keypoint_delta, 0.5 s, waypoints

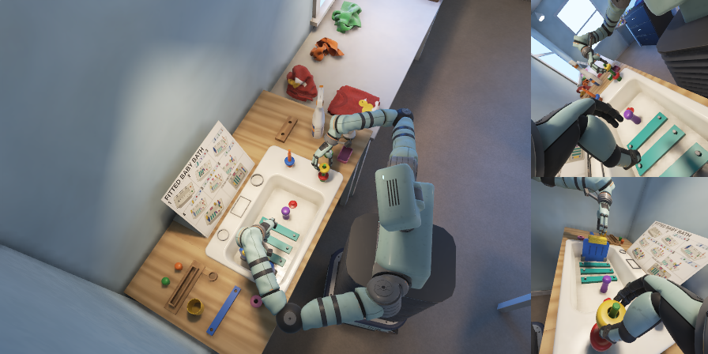R 143 1391 775, 12 90 -42, -96 1 -27, 37, tips 13 11 105, 18 61 105, 4 59 105. L -89 1369 473, 1 100 0, -49 0 -87, 49, tips 13 -8 104, 18 -70 105, 4 -70 105. Base. Camera 1597, -7 88 47, 100 8 0

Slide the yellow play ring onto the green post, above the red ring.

R500524500486501496514501504t501515498i500492498m500493498 L490497479511500486506499510t500505500i500495500m500494500 B500500500
